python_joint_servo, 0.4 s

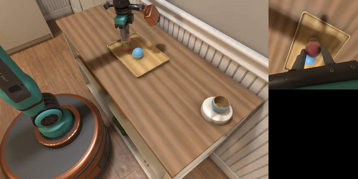R joints -4 -7 118 0 68 51, 564 31 90, 0 0 -100, 74 67 0, 43. Camera 247 -629 610, 28 54 -80, 85 -52 -5
arm.servo_j([-0.062, -0.116, 2.064, -0.004, 1.192, 0.897])
arm.gripper.move(0.043)

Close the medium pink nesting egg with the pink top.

arm.servo_j([-0.064, -0.097, 2.107, -0.004, 1.132, 0.899])
arm.gripper.move(0.029)
